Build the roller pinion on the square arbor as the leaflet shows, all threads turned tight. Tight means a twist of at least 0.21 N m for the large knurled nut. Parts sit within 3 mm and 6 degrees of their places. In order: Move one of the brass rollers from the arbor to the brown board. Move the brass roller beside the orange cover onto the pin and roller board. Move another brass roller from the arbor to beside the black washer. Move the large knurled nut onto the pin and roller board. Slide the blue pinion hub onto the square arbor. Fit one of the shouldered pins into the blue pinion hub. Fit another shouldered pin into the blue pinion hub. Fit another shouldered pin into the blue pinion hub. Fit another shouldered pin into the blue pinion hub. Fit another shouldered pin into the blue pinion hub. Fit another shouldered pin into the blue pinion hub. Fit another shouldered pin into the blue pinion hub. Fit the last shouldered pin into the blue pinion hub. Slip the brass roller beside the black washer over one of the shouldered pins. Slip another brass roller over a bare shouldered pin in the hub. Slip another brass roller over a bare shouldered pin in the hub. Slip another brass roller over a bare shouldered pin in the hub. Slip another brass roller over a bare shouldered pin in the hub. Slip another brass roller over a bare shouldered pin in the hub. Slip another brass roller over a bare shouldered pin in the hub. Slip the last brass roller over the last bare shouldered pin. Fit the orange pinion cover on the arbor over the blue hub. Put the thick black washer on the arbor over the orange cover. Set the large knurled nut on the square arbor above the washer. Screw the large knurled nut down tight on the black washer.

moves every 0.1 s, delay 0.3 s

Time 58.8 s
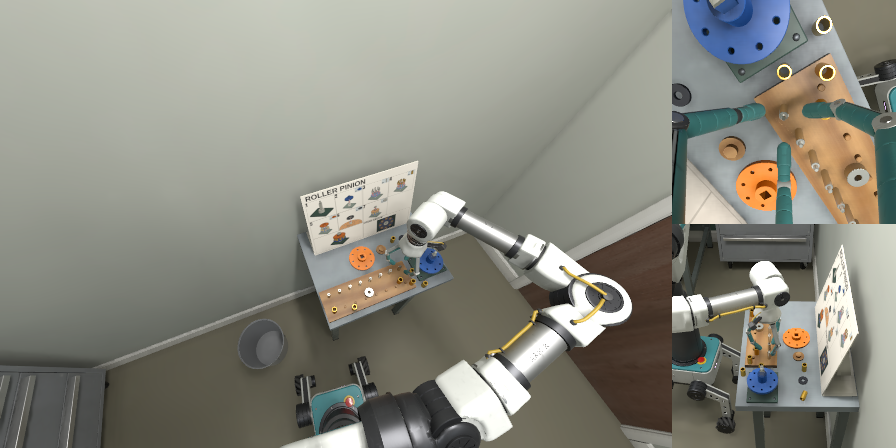C559 R557711337500600501437501422043t500472699i524514699m476514699e628631284

R500517500t500502500i500500501m501500500
R500517500t500505499i493496498m507496498
R499512499t500501500i498499500m501499500
Rt500503501i496498501m503498501
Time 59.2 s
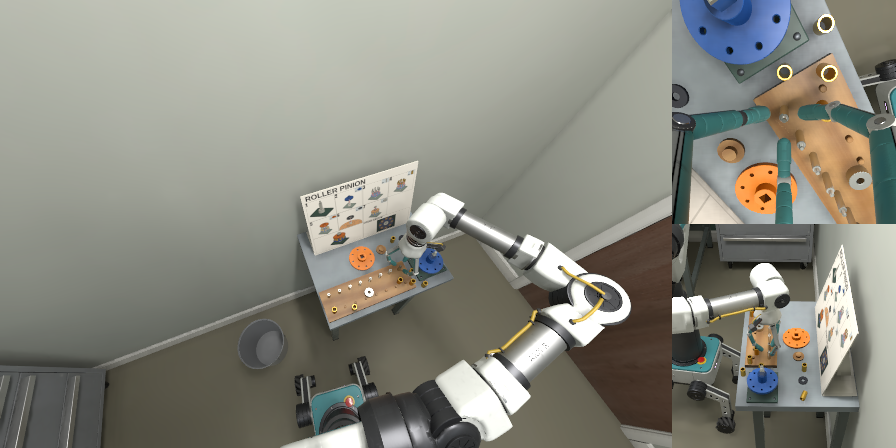C559 R557714338500600501437501422030t500479699i519511699m482511699e628632284

R499501499t500502501i499499501m501499501
Rt500505499i493496498m507496498
Rt500514495i483490493m517490493
Rt500500501i501501501m499501501
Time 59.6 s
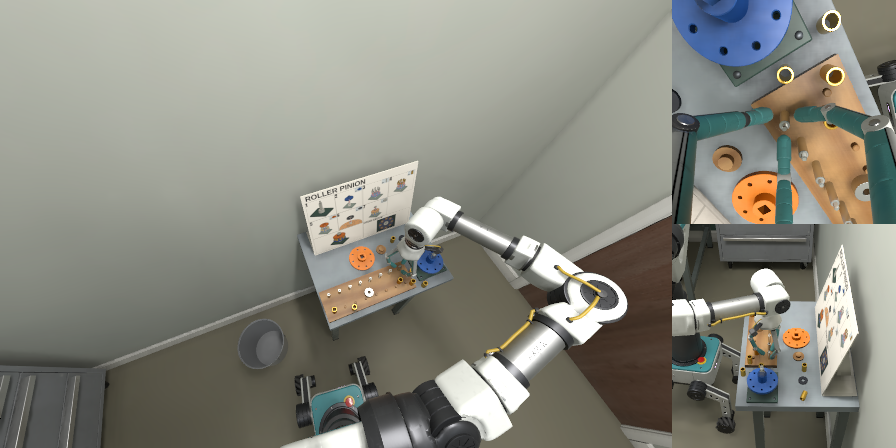C559 R557718338500600501437501422024t500481700i516509700m484509699e628632285

Rt500495502i505503503m495503503
Rt500499501i500500501m499500501
Rt500508498i490494497m509494497
Rt500509497i490494496m510494496
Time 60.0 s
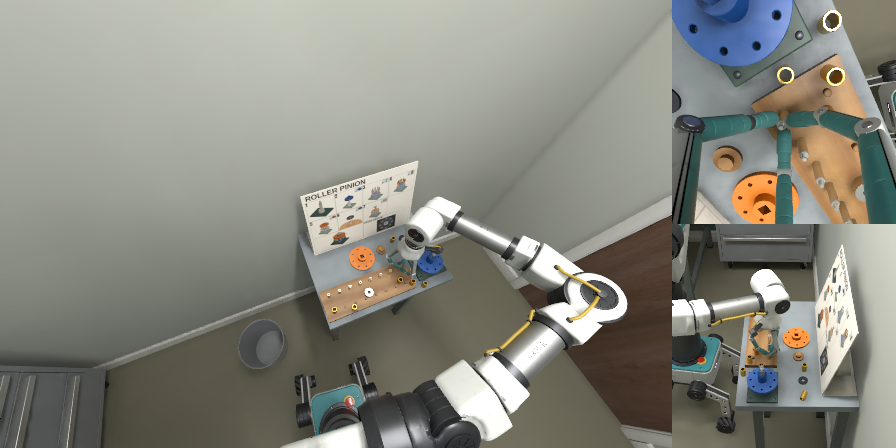C559 R557718338500600501437501422016t500484699i512507699m488507699e628632285

Rt500498501i502501502m497502502
Rt500501500i498499500m501500500
Rt500506498i493495497m507496497
Rt500508498i491494496m509495497
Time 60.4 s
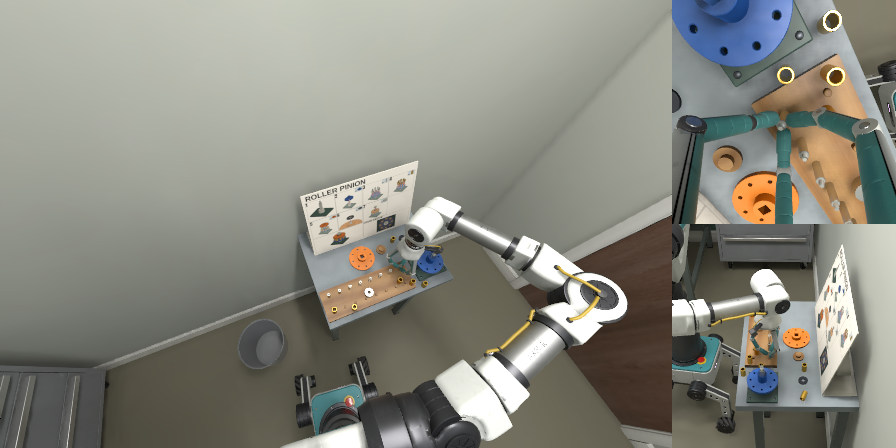C559 R557718338500600501437501422008t500487698i508505698m491505698e628632285

R499493499t500506498i494496497m506496498
R499483499i494496498
R500467499500501500500m506496498
R502452499500502500500i493496498
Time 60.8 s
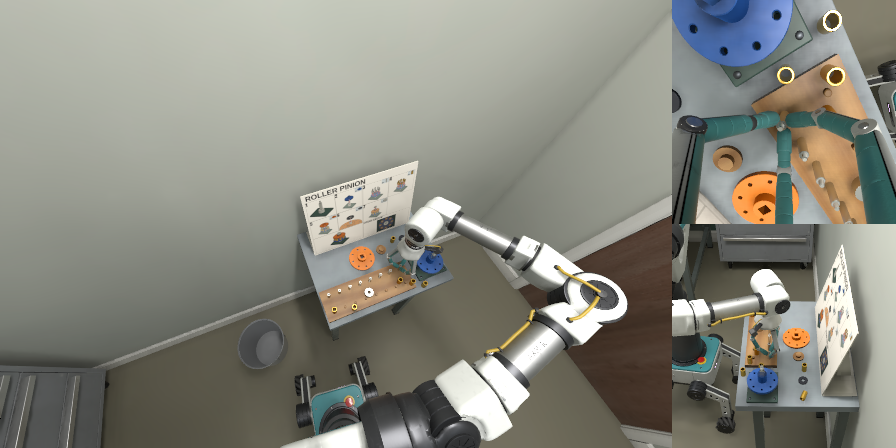C559 R557718338500600501437501422007t500488699i507504698m492505698e628632284

R509442501500503500500e504494491
R520438504500503500500i493495497m507495497
R533443508499504500500
R546453511499504500500t500506498m508495497
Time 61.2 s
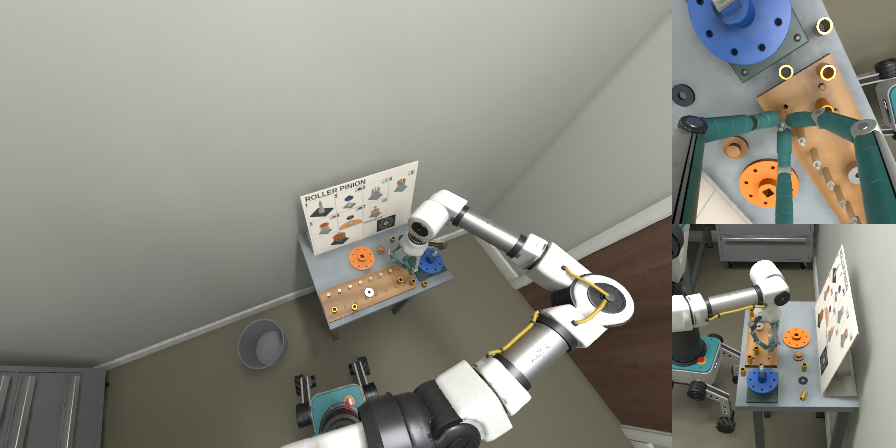C559 R558705338500600501436501423007t500488698i507505699m492505698e628629283

R556464513499505499500
R562475515500505499500
R563490515500505499500
R559509514500504499500
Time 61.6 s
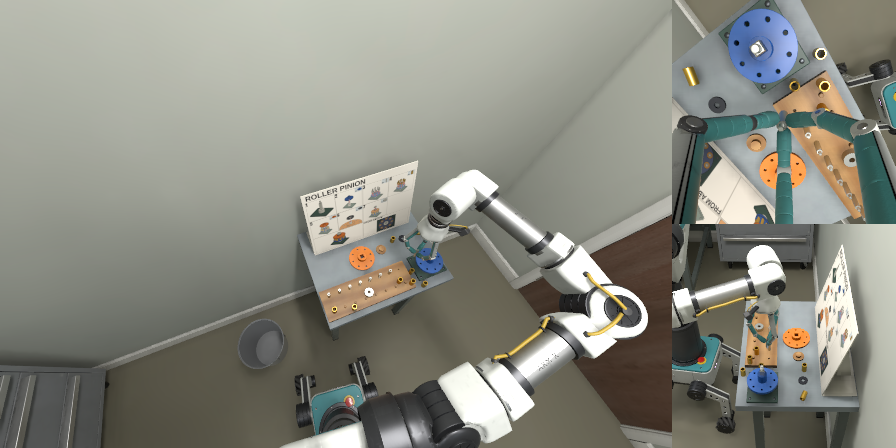C559 R571689342499600500432500426007t500488698i507504699m492505698e632630277

R548529511500504499500
R531546507500503499500
R516550503501503499500
R505544500
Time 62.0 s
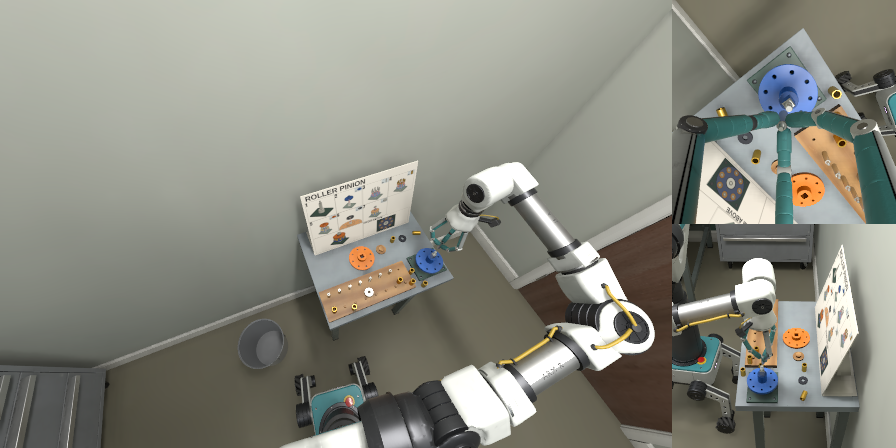C559 R590690347499600500429499430007t500488698i507504699m492505698e636636272

R501530499
R499516498
hold
R499501499500500500500
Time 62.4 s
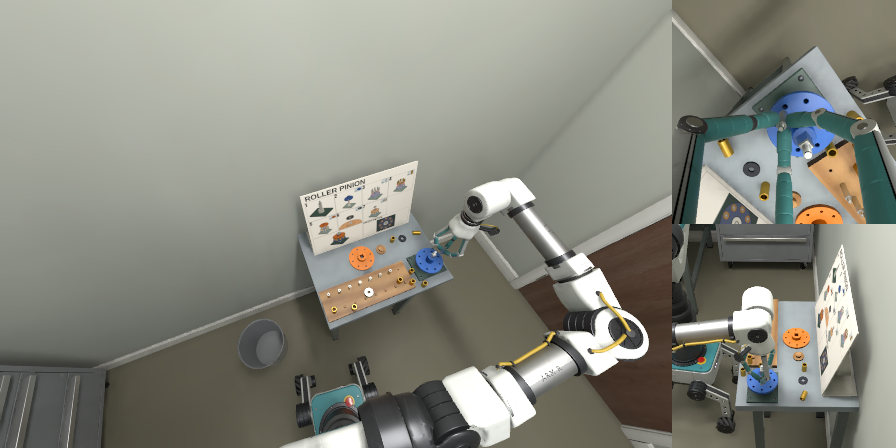C559 R594705348500600500427500432007t500488698i507504699m492505698e637642270

hold
hold
hold
R498500498
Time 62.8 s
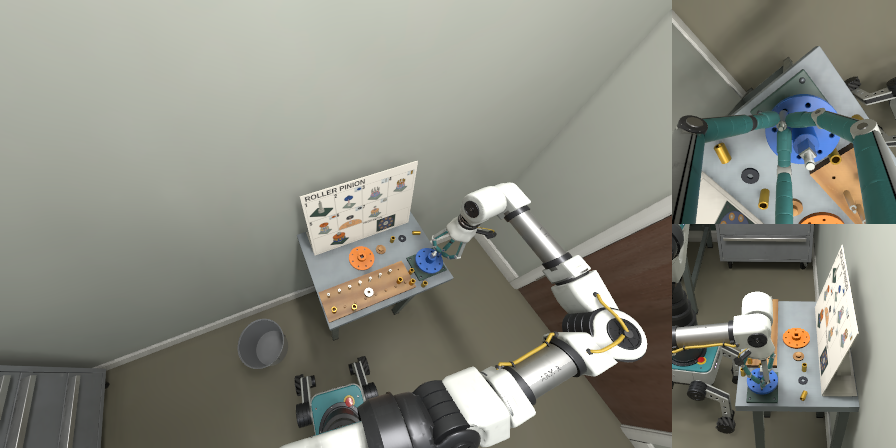C559 R594707348500600500427500432007t500488698i507504699m492505698e637642270

R497502497
R497504497
R498506497
R499506498
R499506498
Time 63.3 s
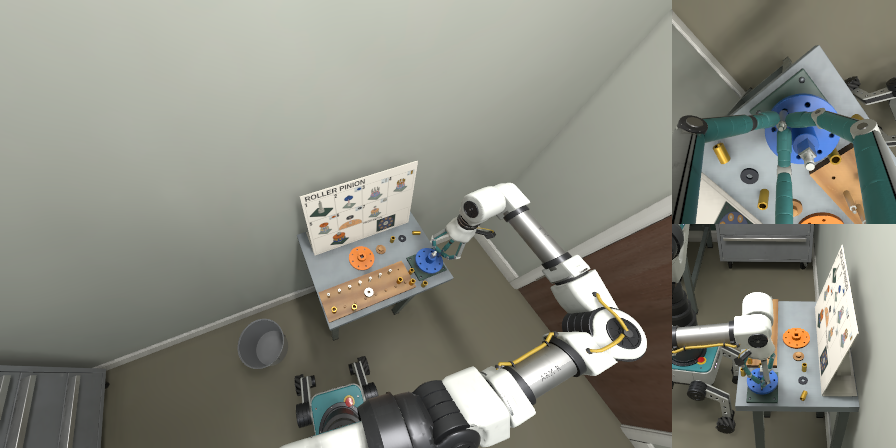C559 R594707348500600500427500432007t500488698i507504699m492505698e638642270

R499505499
hold
hold
Ri493494496m507495497
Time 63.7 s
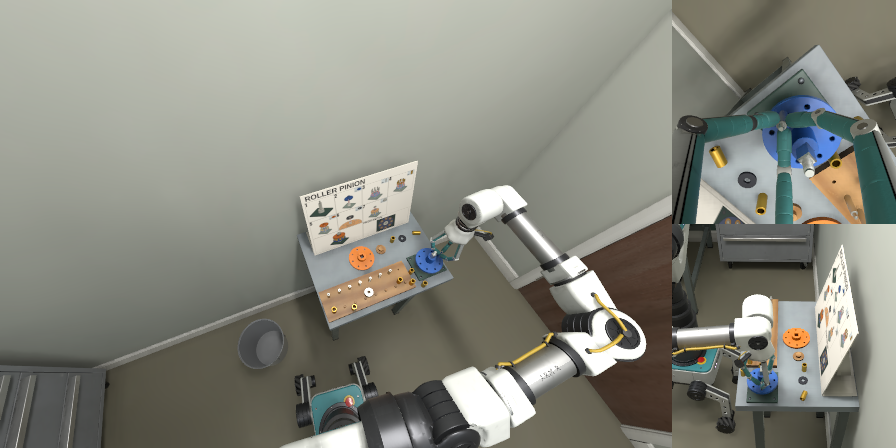C559 R594710347500600500427500432007t500488698i507504699m492505698e638643270

hold
hold
Rt500503499i496497499m504497499
R499498499t500501500i500500501m500501500
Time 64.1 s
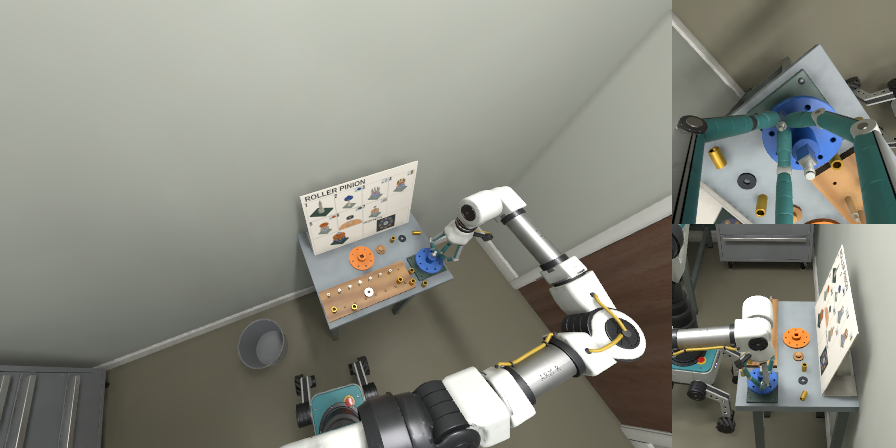C559 R594710348500600500427500432006t500488698i507504698m492505698e638643270

R499497499t500499500i501501500m499501500e501504502
R499495499t500498500i501501500m498501500
R499489498t500498500i502501500
R499480498t500498500i502501500m498501500
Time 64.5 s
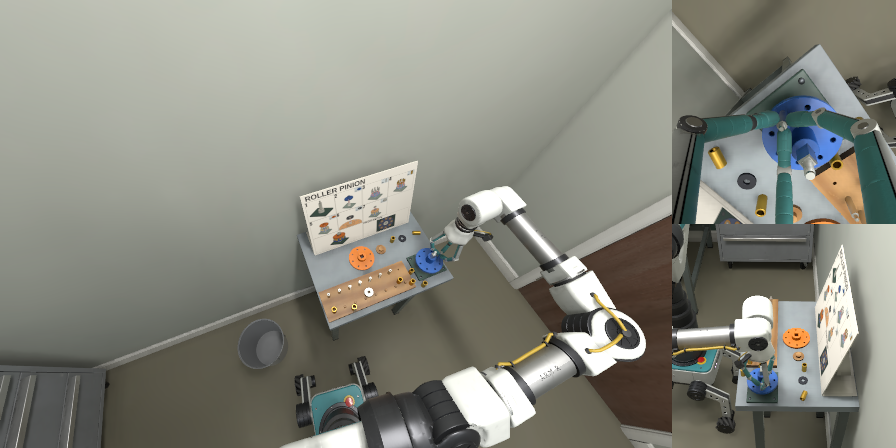C559 R594710348500600500427500432009t500487699i508505699m491506699e638643270

R498465498i504502500m497502500
R494453498i504502500m496502500
R482451494t500499501m497501501
R467458490i502501501
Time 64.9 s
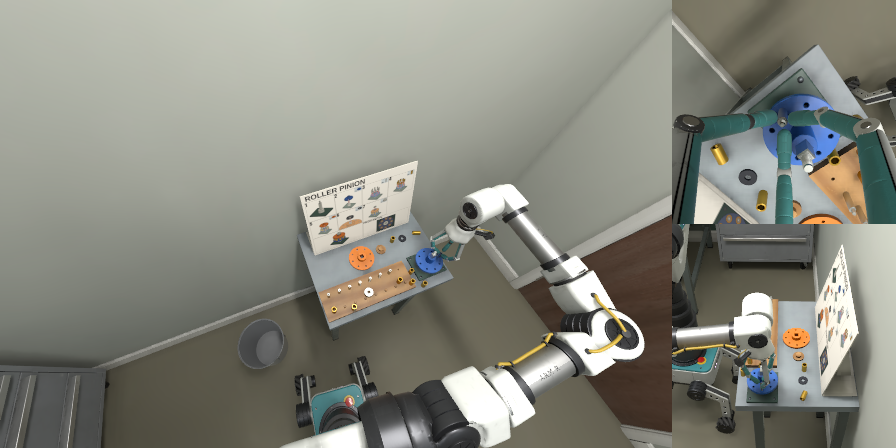C559 R594705348500600500427500432015t500485699i511507699m489507699e638643270

R453479486t500499501
R445499483
R442516482
R442524482e489491517
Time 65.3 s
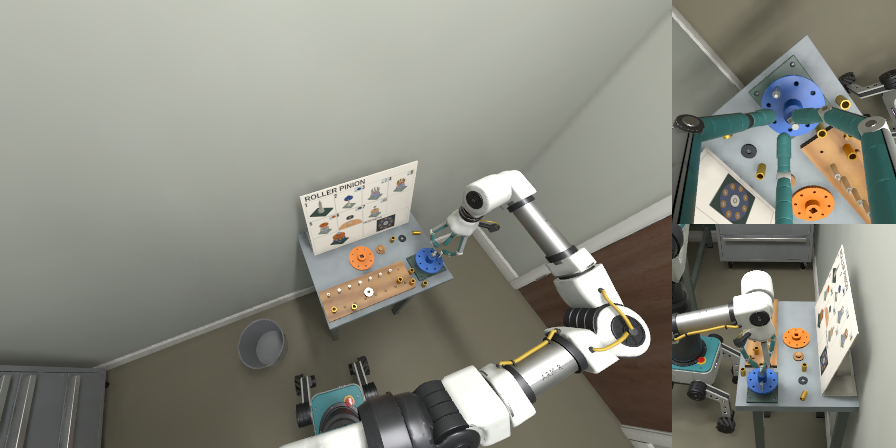C559 R586692346500600501427501432020t500484700i514508700m486508699e635636273

R442527482e487492520
R442527482e484492523
R445528483
R449527484
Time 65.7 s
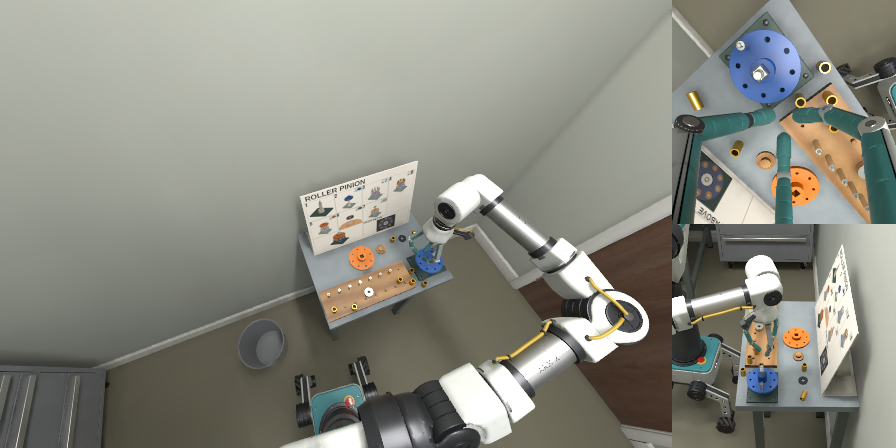C559 R568698340501600500427501432020t500483700i514508700m486508699e631631279

R461524488
R474521491
R487514495
hold
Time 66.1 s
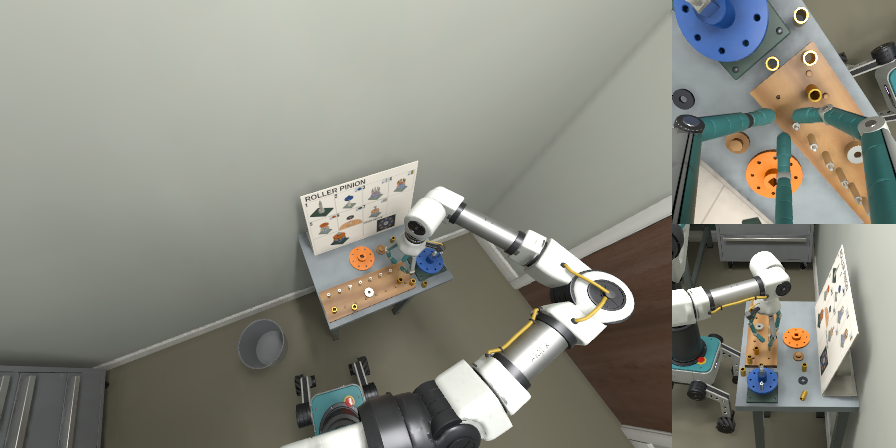C559 R551707335501600500427501432020t500483700i514508700m486508699e625627286

hold
hold
hold
R499505499
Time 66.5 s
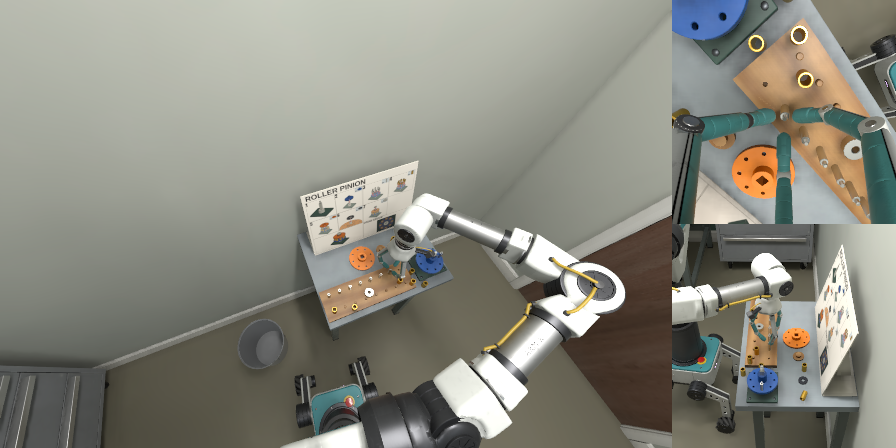C559 R548711334500600500427500432020t500483700i514508700m486508699e624627288

R498512499
R498518498
R499518498
R499512498
hold
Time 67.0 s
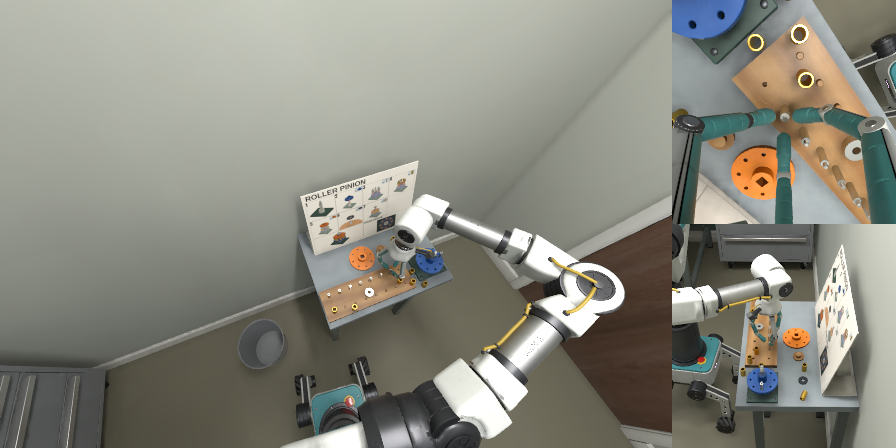C559 R548714334500600500427500432020t500483700i514508700m486508699e623627289

hold
hold
hold
Rt500506500i495497500m504498500
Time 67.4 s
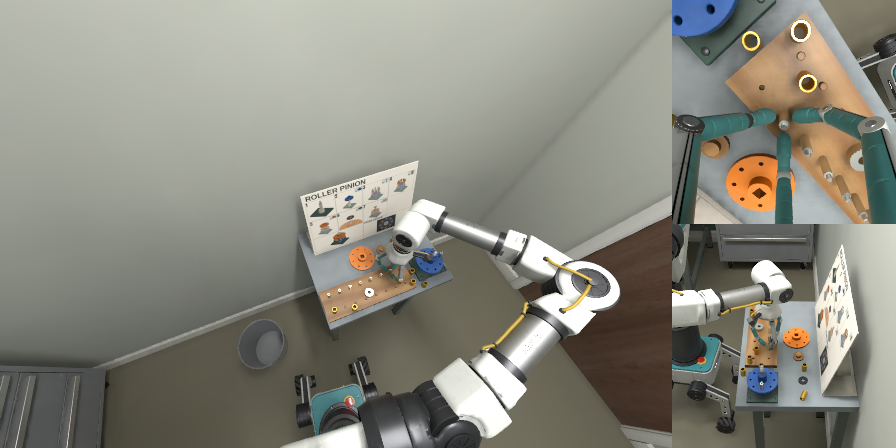C559 R548718334500600500427500432020t500483700i514508700m486508699e623628289

hold
Rt500506500i495497500m504498500
Rt500506500i495497500m504498500
Rt500506500i495497500m504497500
Rt500503499i496498498m503498499
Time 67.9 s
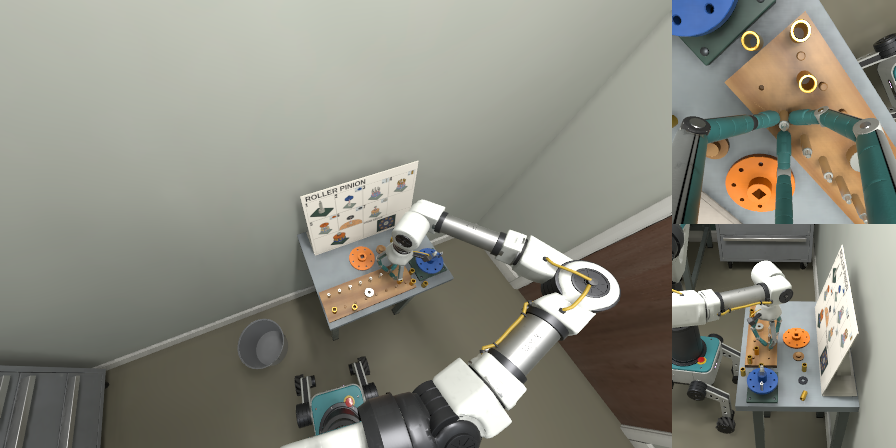C559 R548718334500600500427500432010t500489700i510506700m489506700e623628289

Rt500506496i491494495m508495496
Rt500509496i488492494m512493495
R500493499i489493495m511494495
R500482500
